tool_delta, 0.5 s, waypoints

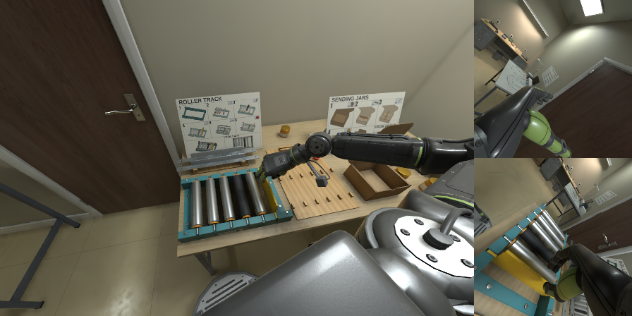R 121 494 358, -7 96 26, -98 -3 -17, 26, tips 15 26 125, 24 67 125, 7 68 125, -10 40 66, -21 39 59. L -464 5 97, -30 -3 95, 95 2 30, 96, tips 15 12 123, 21 -106 124, 4 -106 125, -13 -107 122, -28 -104 102. Base. Head -26 47. Camera 627, 0 73 68, 100 0 0

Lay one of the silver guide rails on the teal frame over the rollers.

R403539509494497563501t500500500i500500500m500501500r500500500l500500500 L500500501500500500500t500500500i500500500m500500500r500500500l500500500 B500500500
